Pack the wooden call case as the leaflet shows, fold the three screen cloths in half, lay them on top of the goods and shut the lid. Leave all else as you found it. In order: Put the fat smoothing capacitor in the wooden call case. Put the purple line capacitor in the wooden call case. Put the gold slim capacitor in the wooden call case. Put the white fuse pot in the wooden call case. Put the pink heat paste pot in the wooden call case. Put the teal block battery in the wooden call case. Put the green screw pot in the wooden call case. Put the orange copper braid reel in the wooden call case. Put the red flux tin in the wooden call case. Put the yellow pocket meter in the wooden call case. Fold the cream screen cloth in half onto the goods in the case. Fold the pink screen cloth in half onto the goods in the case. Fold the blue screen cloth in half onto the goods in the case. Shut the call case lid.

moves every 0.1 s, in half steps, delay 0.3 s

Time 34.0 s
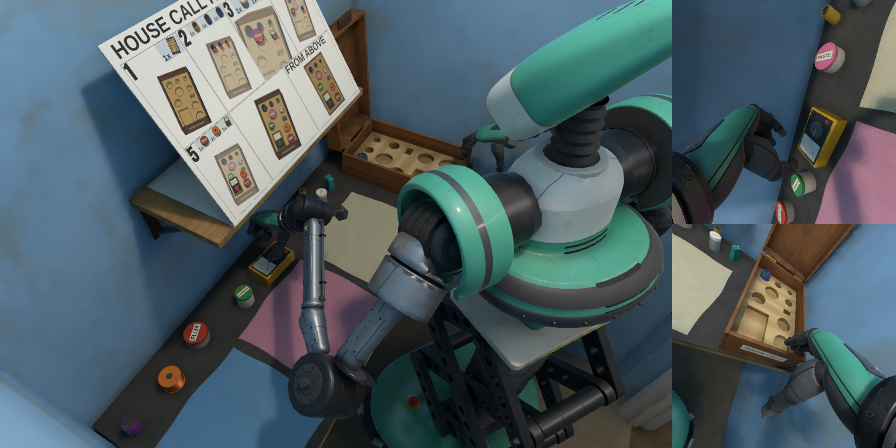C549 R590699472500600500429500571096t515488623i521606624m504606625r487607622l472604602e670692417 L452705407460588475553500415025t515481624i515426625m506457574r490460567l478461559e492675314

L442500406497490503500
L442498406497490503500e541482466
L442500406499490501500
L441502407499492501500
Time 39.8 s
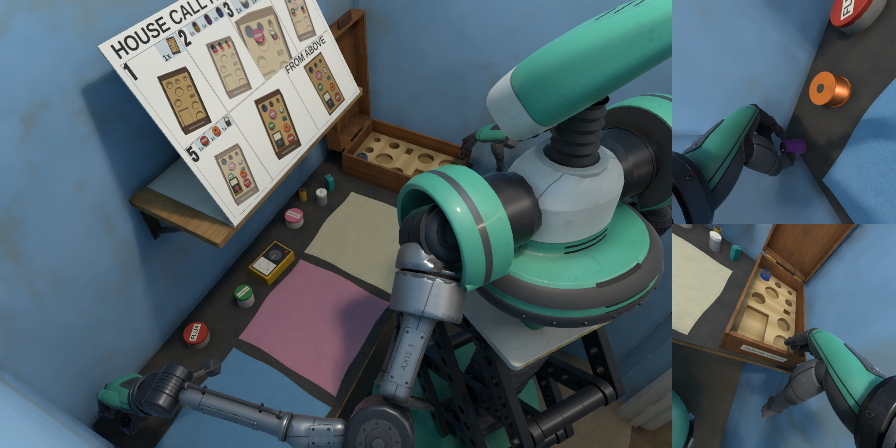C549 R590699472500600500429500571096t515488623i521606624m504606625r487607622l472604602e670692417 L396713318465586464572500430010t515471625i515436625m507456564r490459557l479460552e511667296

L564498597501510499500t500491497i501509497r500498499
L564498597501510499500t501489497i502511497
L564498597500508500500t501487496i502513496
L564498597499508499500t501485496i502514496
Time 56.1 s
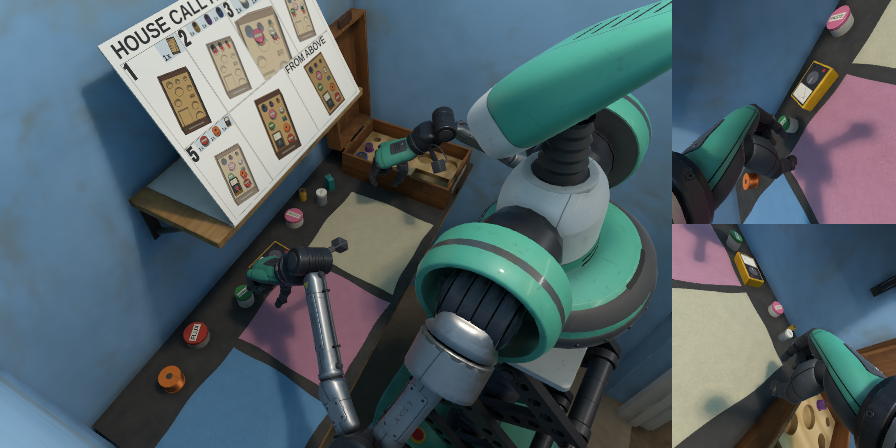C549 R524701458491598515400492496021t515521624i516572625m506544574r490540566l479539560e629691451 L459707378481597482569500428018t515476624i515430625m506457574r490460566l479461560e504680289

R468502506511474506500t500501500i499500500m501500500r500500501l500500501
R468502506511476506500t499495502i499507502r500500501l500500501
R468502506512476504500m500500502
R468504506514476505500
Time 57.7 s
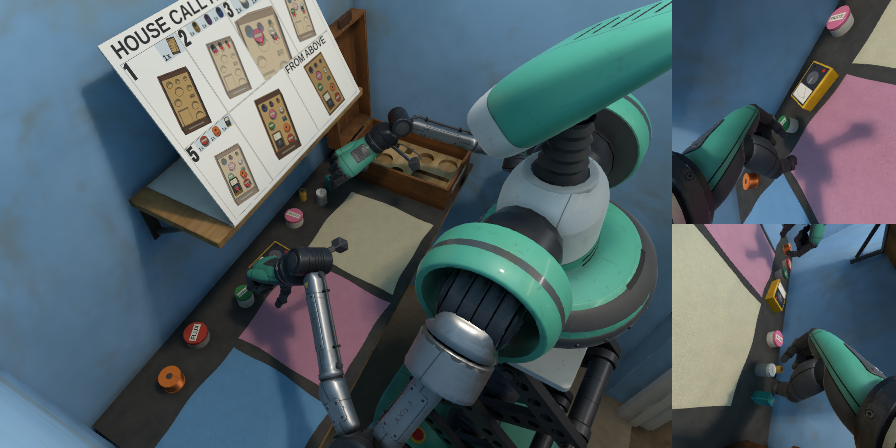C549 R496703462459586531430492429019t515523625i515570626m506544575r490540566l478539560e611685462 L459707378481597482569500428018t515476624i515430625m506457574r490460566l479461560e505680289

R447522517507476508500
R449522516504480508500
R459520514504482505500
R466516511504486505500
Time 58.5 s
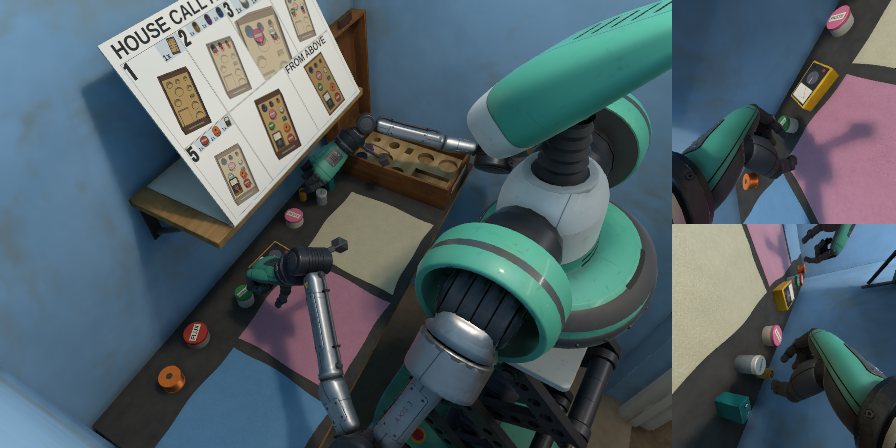C549 R476711468444579524455494411019t515523625i515570626m506544575r490540566l478539560e593682462 L459707378481597482569500428018t515476624i515430625m506457574r490460566l479461560e504680289

R500500500
hold
hold
R496506502
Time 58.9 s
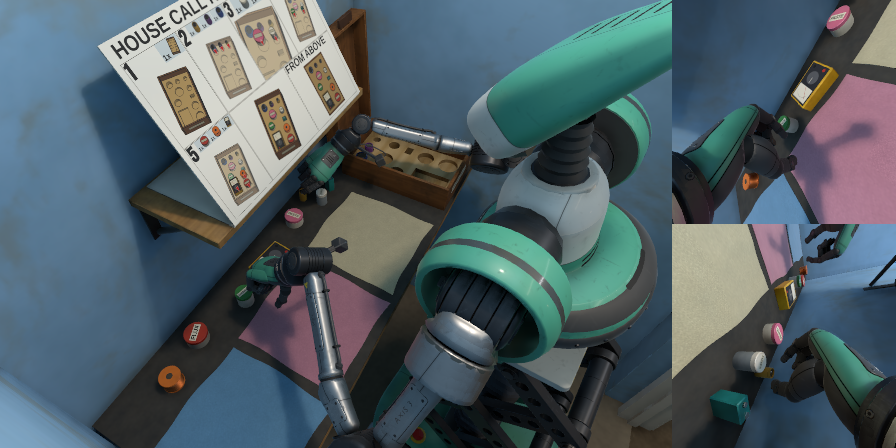C549 R474712468443579523457495410019t515523625i515570626m506544575r490540566l478539560e590681462 L459707378481597482569500428018t515476624i515430625m506457574r490460566l479461560e505680289

R492514504
R488522503
R486524502
R486522502
R488520503
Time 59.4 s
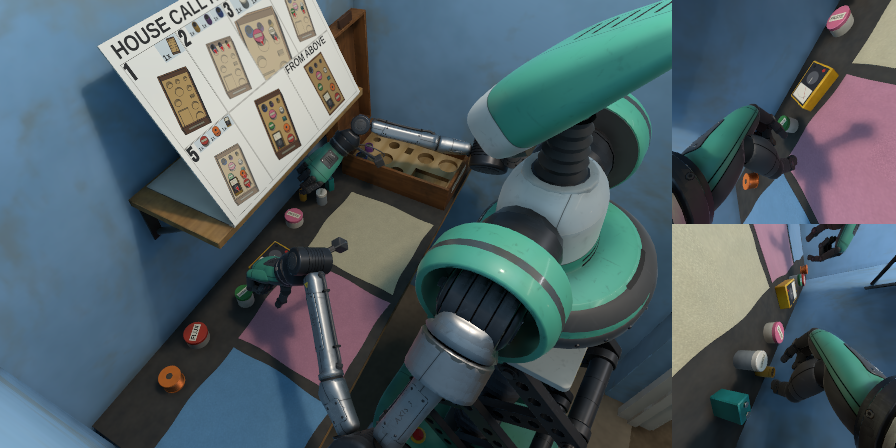C549 R474713468443579523457495410019t515523625i515570626m506544575r490540566l478539560e589681461 L459707378481597482569500428018t515476624i515430625m506457574r490460566l479461560e505680289

R492514501
R496510502
hold
hold
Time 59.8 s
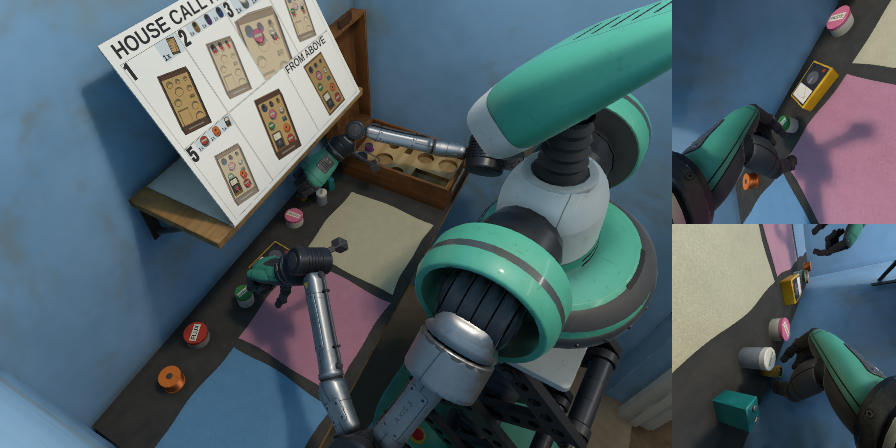C549 R470718469443579523457495410019t515523625i515570626m506544575r490540566l478539560e586681460 L459707378481597482569500428018t515476624i515430625m506457574r490460566l479461560e505680289

hold
hold
Rt501506500i500497500
Rt501508500i500494500
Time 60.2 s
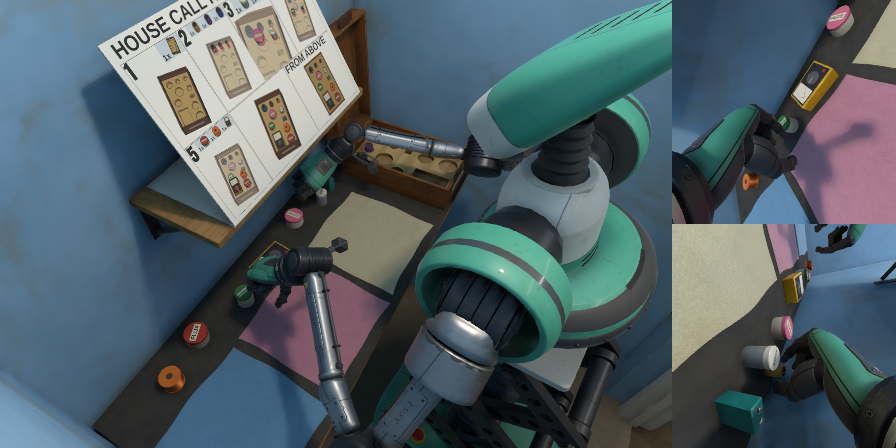C549 R470719469443579523457495410019t515523625i515570626m506544575r490540566l478539560e585682459 L459707378481597482569500428018t515476624i515430625m506457574r490460566l479461560e505680289

Rt500508500
Rt500506500i500494500
Rt499506500i500494500
Rt500502499i500498499
Rt501507498i501493498m500500499r500500499l501500499
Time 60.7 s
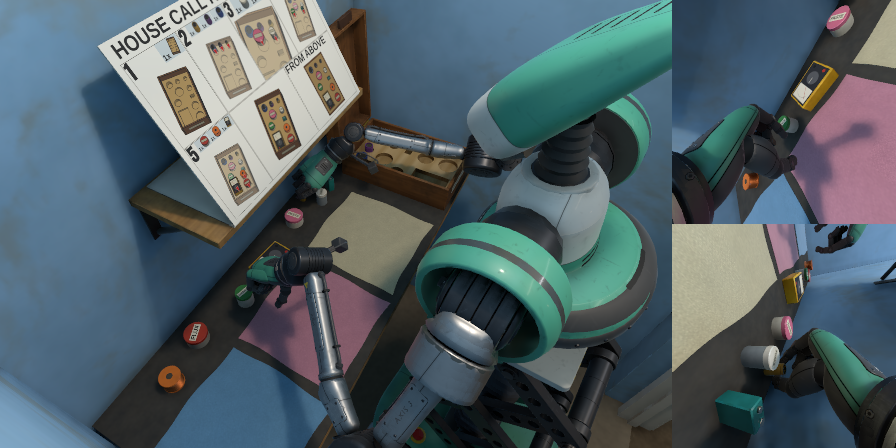C549 R470719469443579523457495410008t515531625i515565626m506544575r490540566l478539560e585682459 L459707378481597482569500428018t515476624i515430625m506457574r490460566l479461560e505680289

Rt502513495i502488496m500500497r500500497l501500497
Rt502517494i503484495
Rm500500497r500500497l501500497
Rm500500497r500500497l500500498
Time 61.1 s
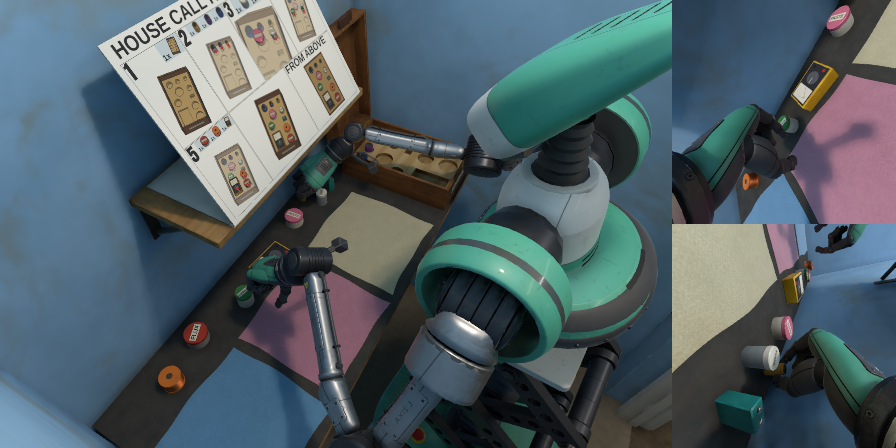C549 R470719469443579523457495410006t515532625i515563625m506544574r490540565l479539559e585682459 L459707378481597482569500428018t515476624i515430625m506457574r490460566l479461560e505680289

Rm500500497l500500498
Rm500500497r500500497l500500498
hold
Ri501484494m500500497r500501497l500501498e492512481
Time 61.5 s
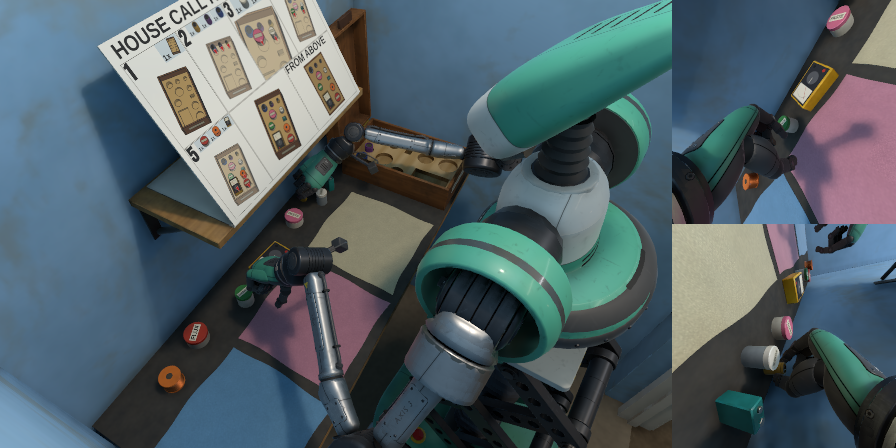C549 R470719469443579523457495410004t515534624i516563626m506544570r490540561l479539555e585682459 L459707378481597482569500428018t515476624i515430625m506457574r490460566l479461560e505680289

Re486522466
Rm500500497r500501498l500501498e483524459
Re482520461
Ri502485495m500501497r500501499l500501499e481516463
R500500500
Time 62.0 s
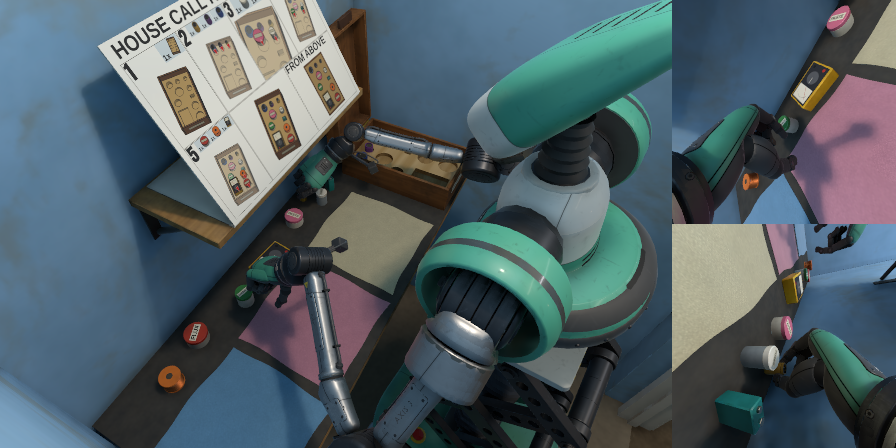C549 R470719469443579522457495410005t515534624i515562625m506544566r490541558l479540553e584684456 L459707378481597482569500428018t515476624i515430625m506457574r490460566l479461560e505680289

hold
Rr499501499l500501499
hold
hold
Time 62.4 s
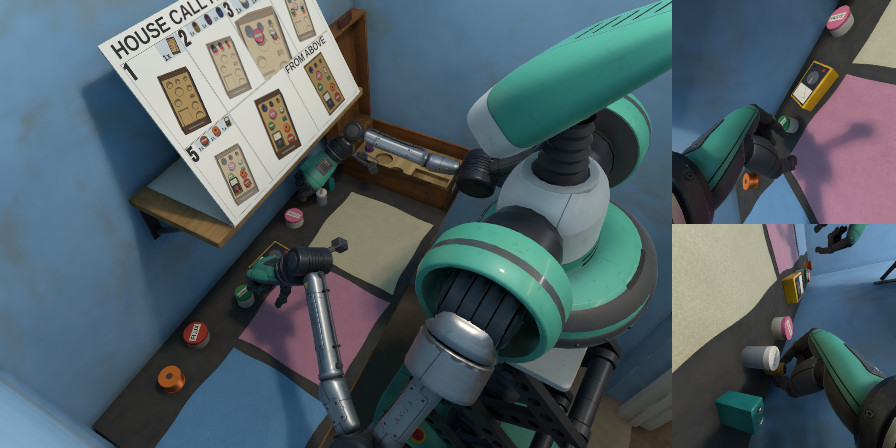C549 R470719469443579522457495410005t515533624i515562625m507545563r490542557l478541551e581687449 L459707378481597482569500428018t515476624i515430625m506457574r490460566l479461560e505680289

R503486500
R505472496e514496518
R509456495e517494523
R515444494
R532436502500508500500
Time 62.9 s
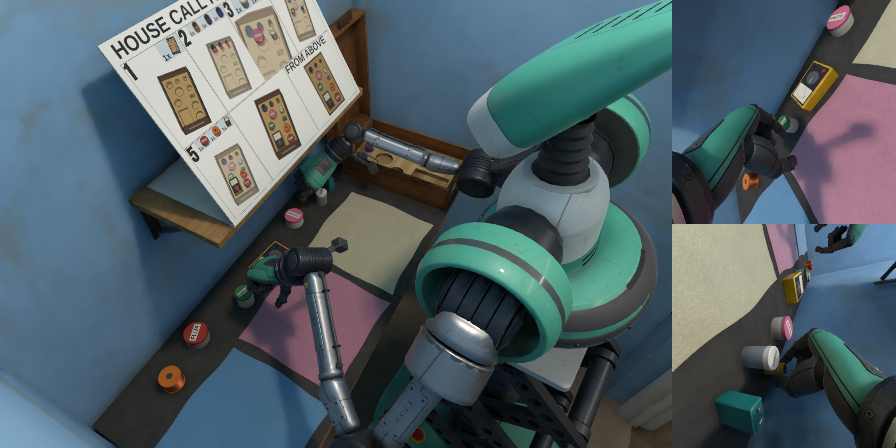C549 R470719469443579523457495410005t515533624i515562625m507545563r490542556l478542551e581687449 L459707378481597482569500428018t515476624i515430625m506457574r490460566l479461560e505680289

R550438511500518500500
R568448520500528500500
R576460526500532500500
R580470534500536500500
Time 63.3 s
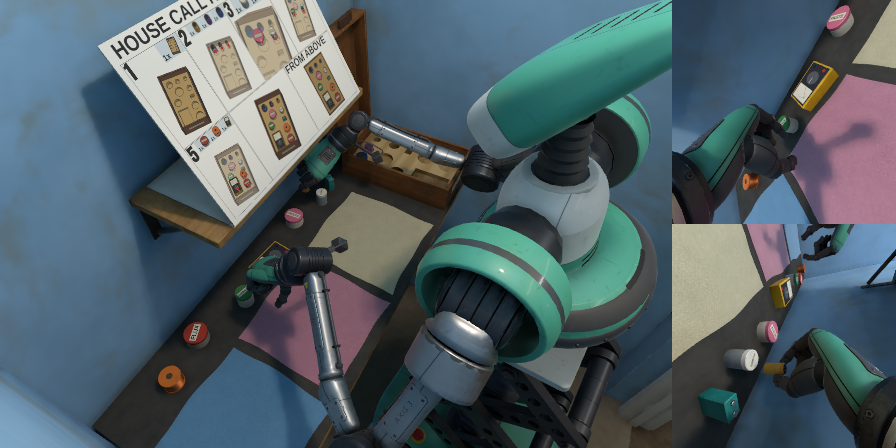C549 R473708469443579524455495411005t515533624i515562625m507545563r490542556l478542551e586687453 L459707378481597482569500428018t515476624i515430625m506457574r490460566l479461560e505680289

R578474540500536500500e565516492
R574478548500536500500
R572484558498534499500
R567492567500532500500
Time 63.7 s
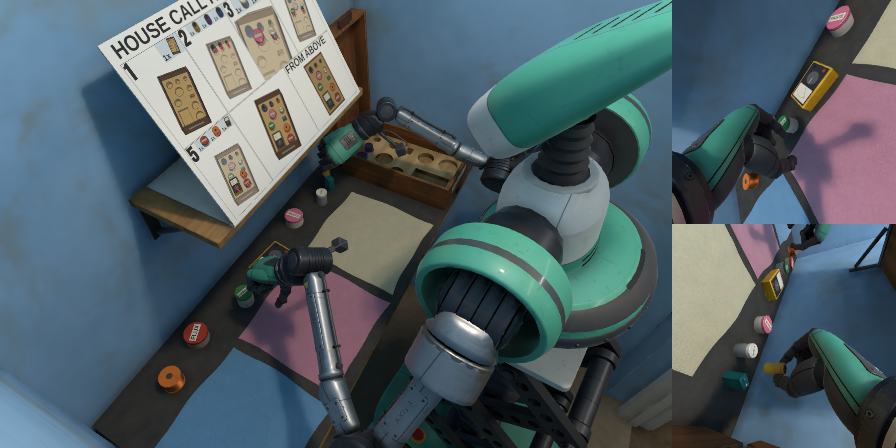C549 R489699475450578536437495423005t515533624i515562625m507545563r490542556l478542551e600690454 L459707378481597482569500428018t515476624i515430625m506457574r490460566l479461560e505680289

R562496573500532500500
R561498575500532500500e532500497
R560498577501530498500e526500495
R558502575501530498500
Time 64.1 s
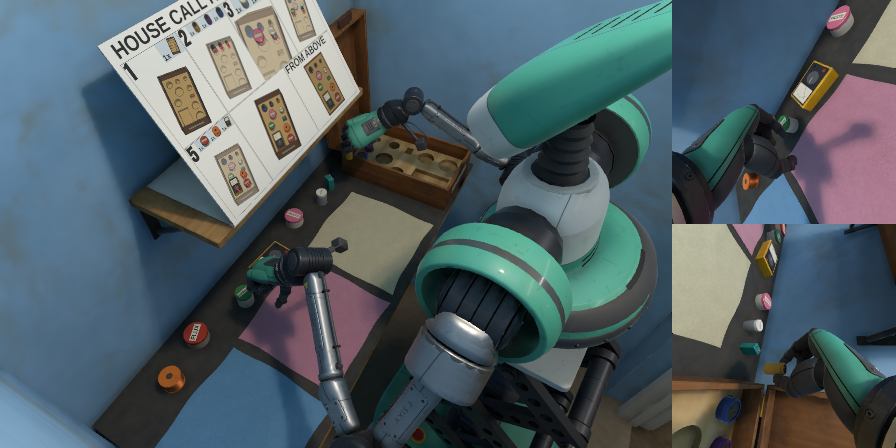C549 R504695487460579547420494441005t515533624i515562625m507545563r490542556l478542551e612692453 L459707378481597482569500428018t515476624i515430625m506457574r490460566l479461560e505680289

R555504576501530498500
R548512572500526500500
R536522568500520500500
R520530556501514498500
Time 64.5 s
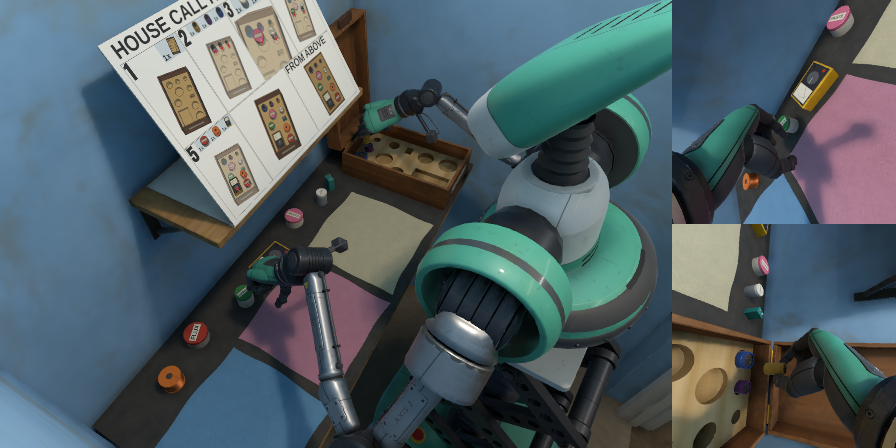C549 R515695501470579554410494457005t515533624i515562625m507545563r490542556l478542551e618692453 L459707378481597482569500428018t515476624i515430625m506457574r490460566l479461560e505680289

R510528543501508498500
R506520528500504500500
R504512518500502500500
R501506508
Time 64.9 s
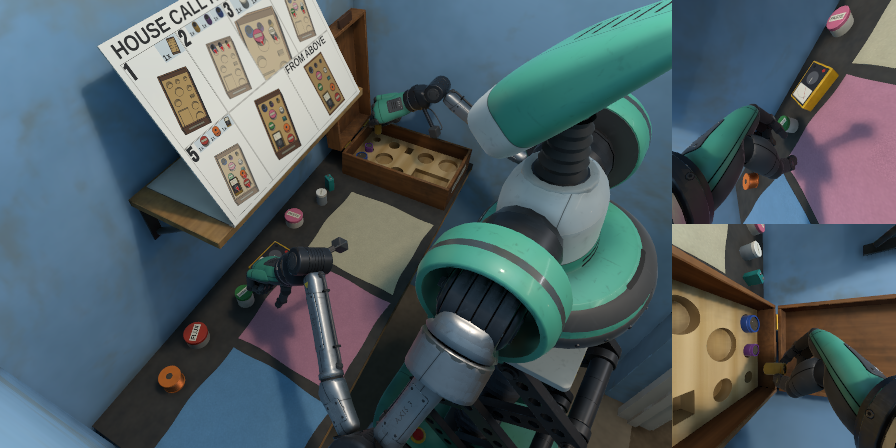C549 R525700518480579558404495474005t515533624i515562625m507545563r490542556l478542551e621691453 L459707378481597482569500428018t515476624i515430625m506457574r490460566l479461560e505680289

hold
hold
hold
R501500498
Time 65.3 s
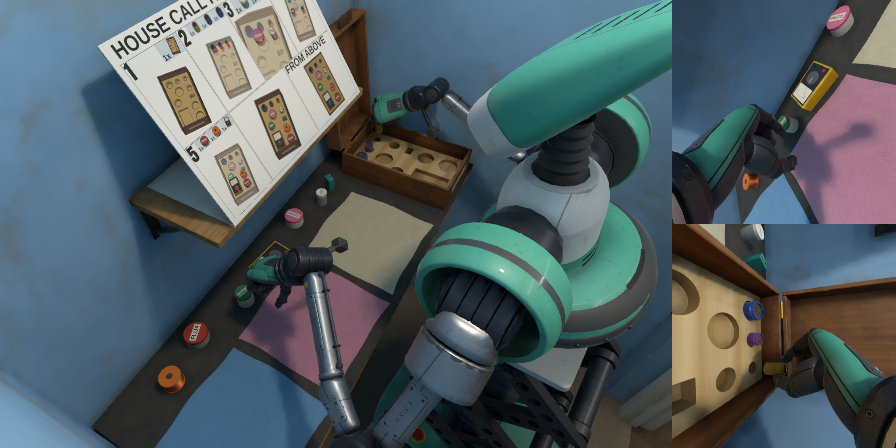C549 R525703522482579558403495476005t515533624i515562625m507545563r490542556l478542551e620690454 L459707378481597482569500428018t515476624i515430625m506457574r490460566l479461560e505680289

hold
R500506500499502502500
R500512503498502503500
R502518504498502506500
R502520504498502506500
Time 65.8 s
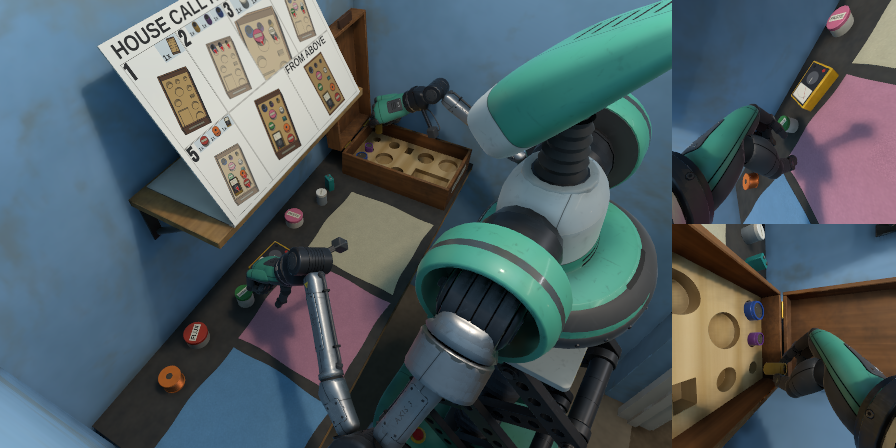C549 R526703522481579559403495476005t515533624i515562625m507545563r490542556l478542551e620690454 L459707378481597482569500428018t515476624i515430625m506457574r490460566l479461560e505680289

R500520503498500506500
R500518503496500505500e496508489
R502512501
R502508501499502502500
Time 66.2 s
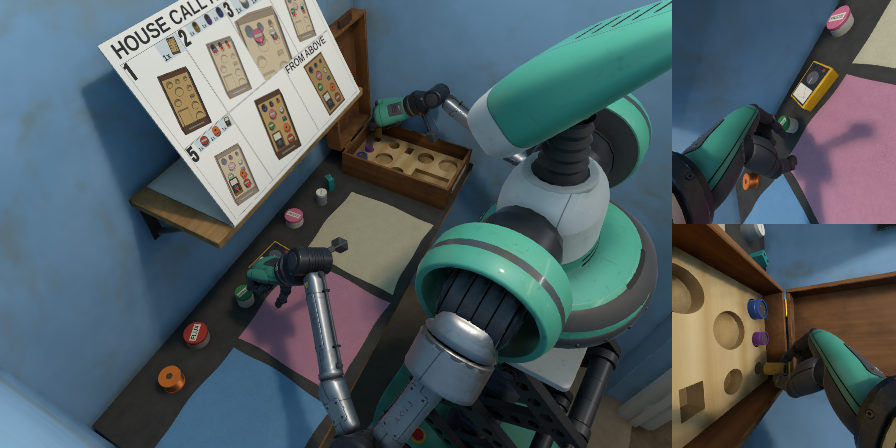C549 R526707523479579557403491478005t515533624i515562625m507545563r490542556l478542551e621691452 L459707378481597482569500428018t515476624i515430625m506457574r490460566l479461560e505680289

hold
R500502500499500502500
hold
hold
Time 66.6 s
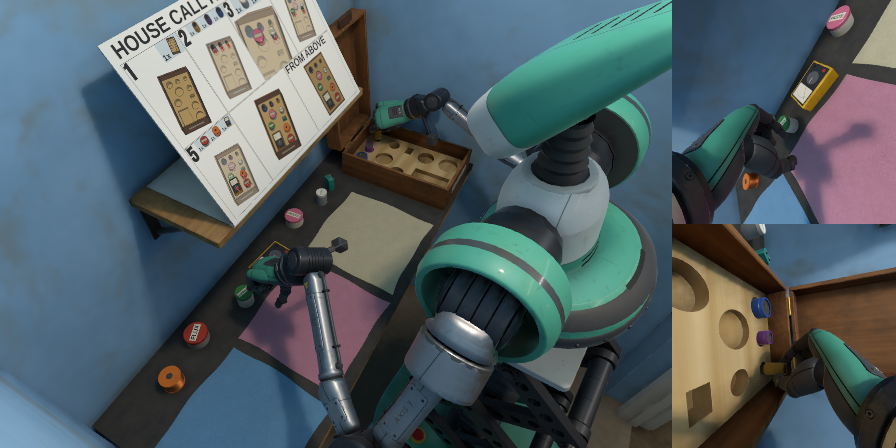C549 R526709523478580556403489478005t515533624i515562625m507545563r490542556l478542551e620693451 L459707378481597482569500428018t515476624i515430625m506457574r490460566l479461560e504680289

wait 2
R501502498
R501504498
R501506498
R500508500
R500510500
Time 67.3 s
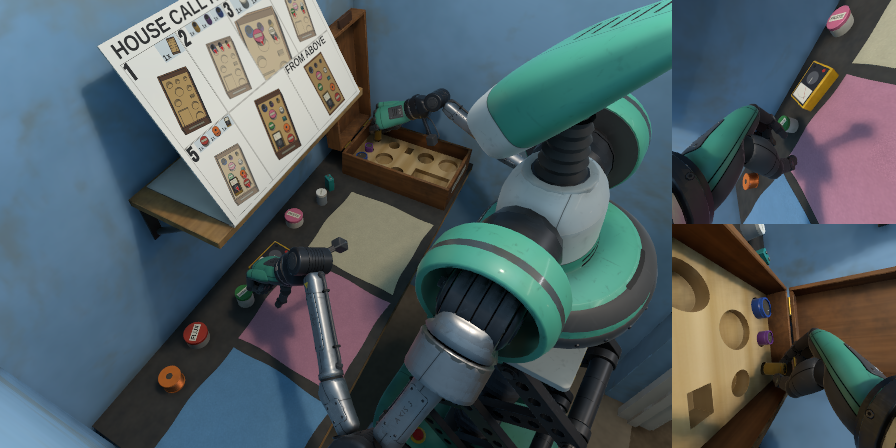C549 R526710523477580556403488478005t515533624i515562625m507545563r490542556l478542551e620693451 L459707378481597482569500428018t515476624i515430625m506457574r490460566l479461560e504680289

R500510500t500516495r500501500
R501512498
R500500500
hold
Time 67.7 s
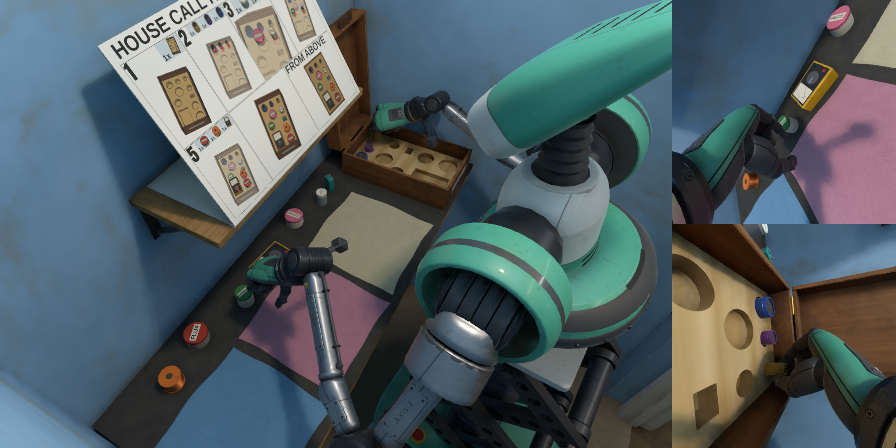C549 R526711523477580556403488478005t515534624i515562625m507545563r490542556l478542551e621693450 L459707378481597482569500428018t515476624i515430625m506457574r490460566l479461560e504680289

hold
Rt503515495i503484495
hold
hold
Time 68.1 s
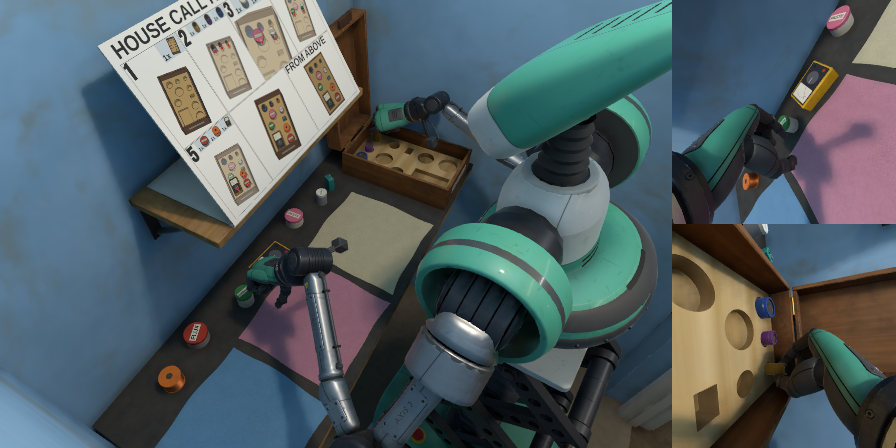C549 R526711523477580556403488478005t513534624i515563625m507545563r490543556l478542551e621693450 L459707378481597482569500428018t515476624i515430625m506457574r490460566l479461560e505680289

R500500500
hold
R500498500
R499498502
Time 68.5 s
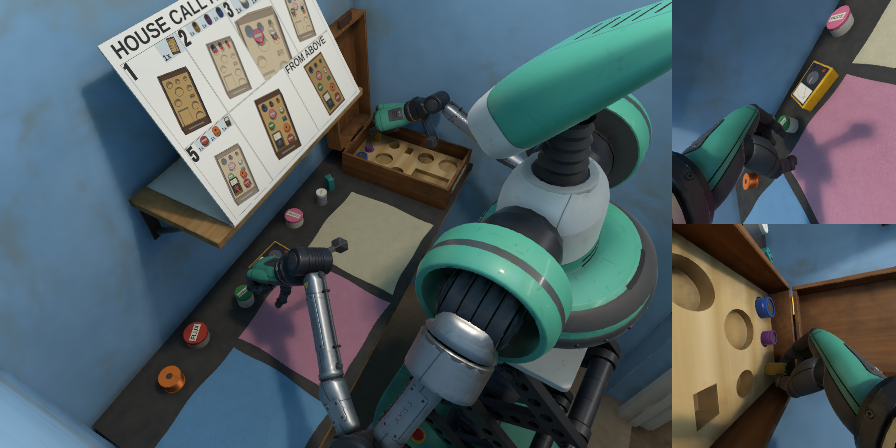C549 R526711523477580556403488478005t514534624i516562625m507545563r490543556l478542551e621693450 L459707378481597482569500428018t515476624i515430625m506457574r490460566l479461560e504680289

hold
R499502502
R500504500
R500506500
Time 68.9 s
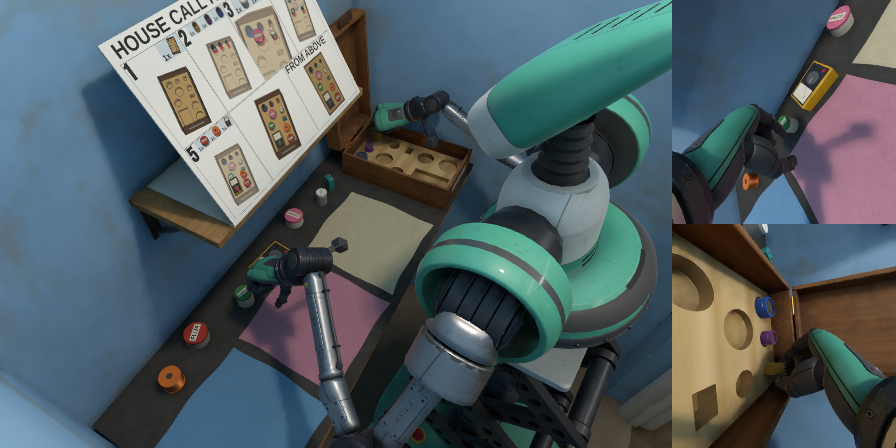C549 R525711523478580556403488478005t514534624i516562625m507545563r490543556l478542551e620693450 L459707378481597482569500428018t515476624i515430625m506457574r490460566l479461560e504680289

R500506500
R500508500t503515495
R500508500
R500508500
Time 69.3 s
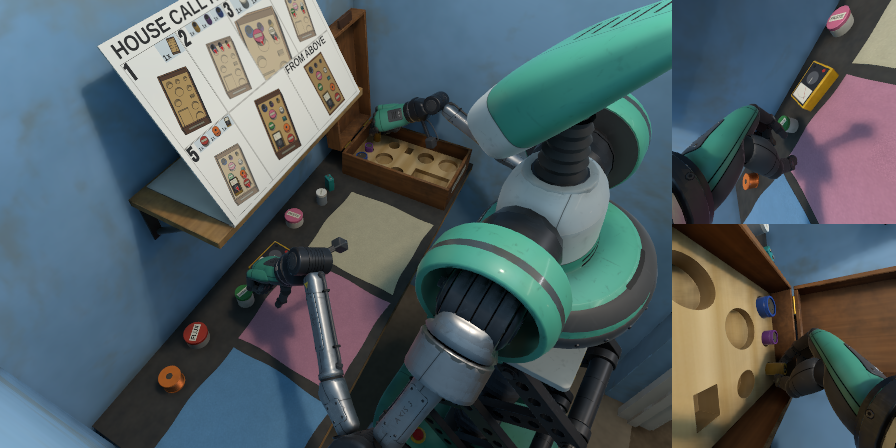C549 R525712523477580556403488478005t514534624i516562625m507545563r490543556l478542551e620693450 L459707378481597482569500428018t515476624i515430625m506457574r490460566l479461560e504680289

R500506500
R500506500
R500506500
hold
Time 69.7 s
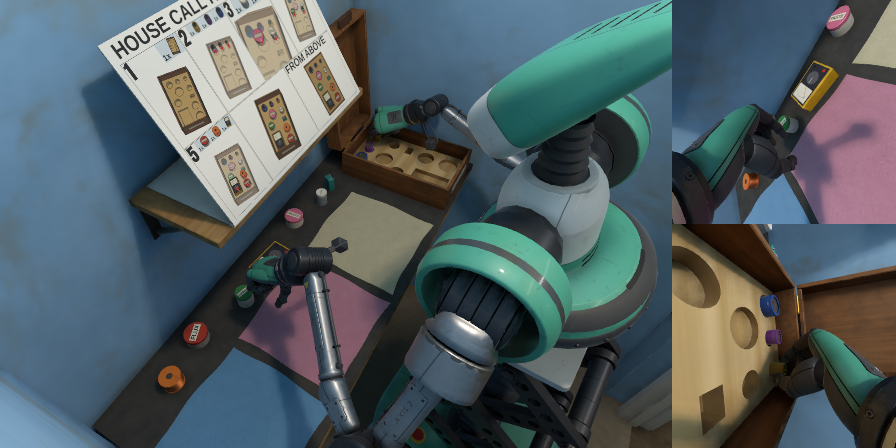C549 R525714523478580556403488478005t515534624i516562625m507545563r490543556l478542551e620693450 L459707378481597482569500428018t515476624i515430625m506457574r490460566l479461560e504680289

hold
R500502500t502509498i501491498
Rt500501500i500499500
Rt500499500i500501500
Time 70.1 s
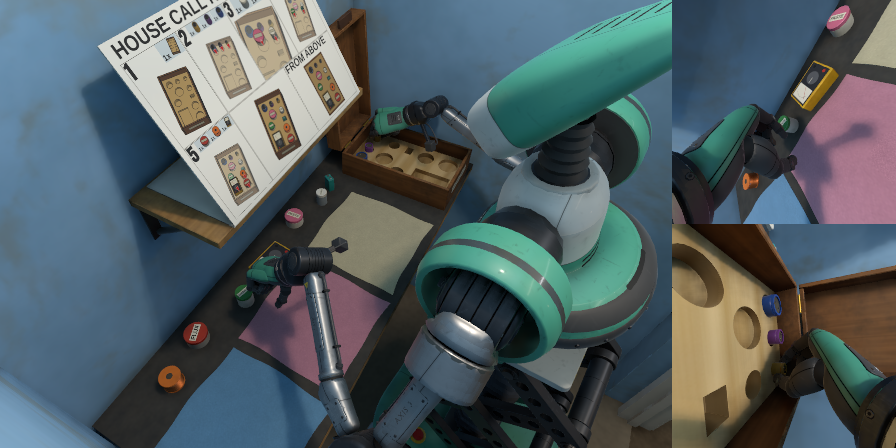C549 R525715523477580556403488478005t515534624i516562625m507545563r490543556l478542551e620693450 L459707378481597482569500428018t515476624i515430625m506457574r490460566l479461560e504680289

Rt500498500
R502502501t501497500i500501500
Rt501496500i500502499
Rt501496500
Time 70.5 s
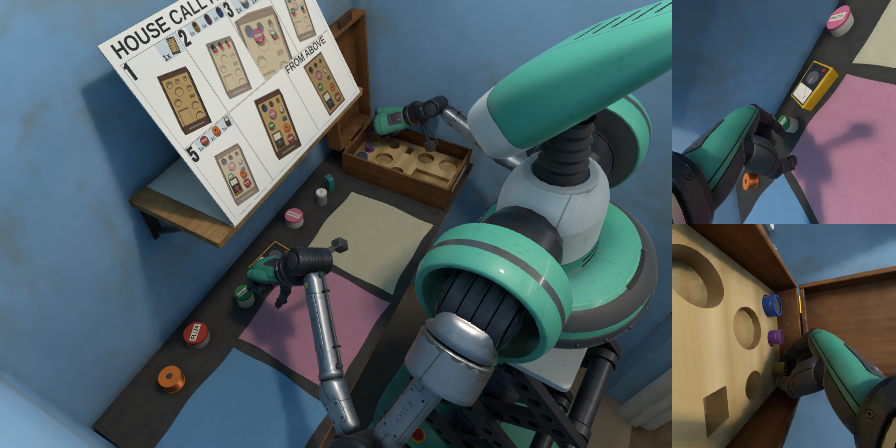C549 R525715523478580556403488478007t514533624i516565626m507545563r490543556l478542551e620693450 L459707378481597482569500428018t515476624i515430625m506457574r490460566l479461560e505680289

Rt501495500
Rt502495500i500499500
Rt502495501
hold
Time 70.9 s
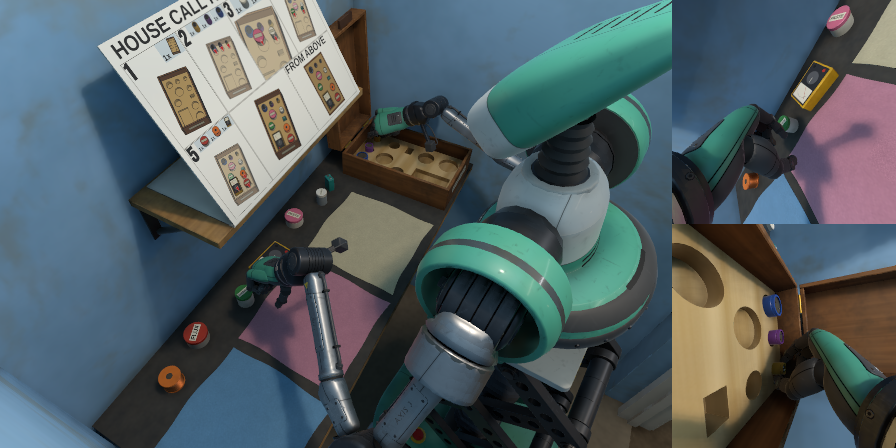C549 R525715523478580556403488478010t514531623i516567625m507545563r490543556l478542551e620693450 L459707378481597482569500428018t515476624i515430625m506457574r490460566l479461560e505680289

Rt503496501
Rt503496501
hold
Rt503496502
hold
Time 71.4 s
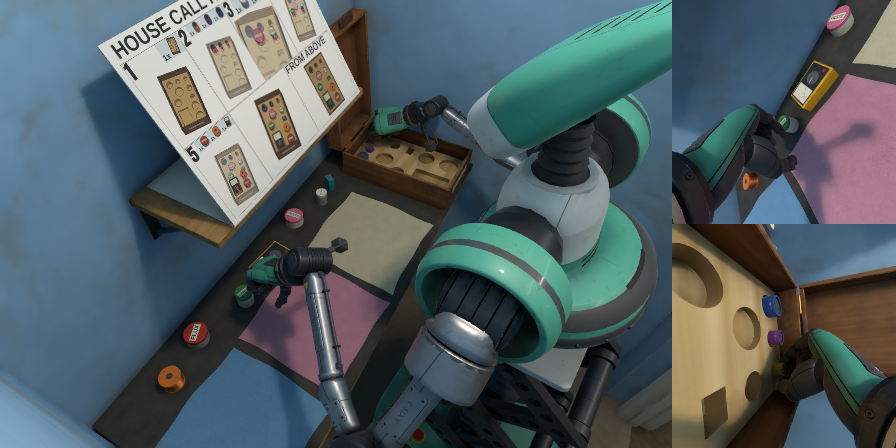C549 R525715523477580556403488478011t514530623i516565625m507545563r490543556l478542551e620693450 L459707378481597482569500428018t515476624i515430625m506457574r490460566l479461560e504680289

R500500500i500501500
R500492500t502495501
R500478500
R500456500t501497500
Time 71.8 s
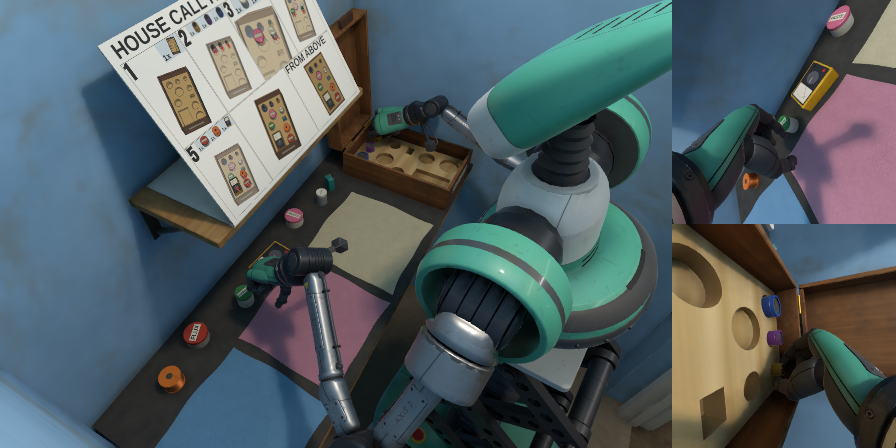C549 R525715523477580556403488478011t515529624i516565625m507545563r490543556l478542551e620693450 L459707378481597482569500428018t515476624i515430625m506457574r490460566l479461560e504680289

R498442493t499501499m500499505r500498503l501498503
R488440473500500497500t498502499m500499506r500497504l501497505
R477446452498500493500i499500500m500500506r500498506l501497505
R464462429496500489500m500501504l500499505e472506496
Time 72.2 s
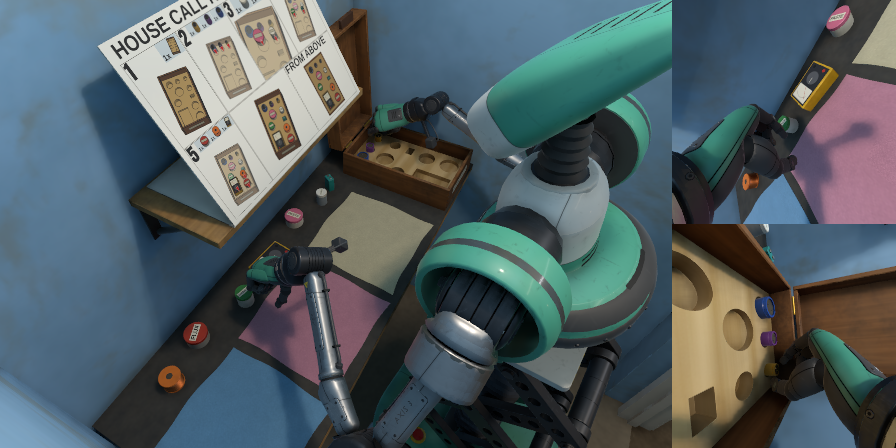C549 R525710523478580556403488478016t517525625i516566625m507545563r490543556l478542551e621692451 L459707378481597482569500428018t515476624i515430625m506457574r490460566l479461560e504680289

R458480414496500489500m500501504e466510489
R453490408494500488500m500500502r500500502l500500503e463512486
R450494411493500489500m500500502r500500502e459508488
R446498416492500491500m500500502r500500502e453508486
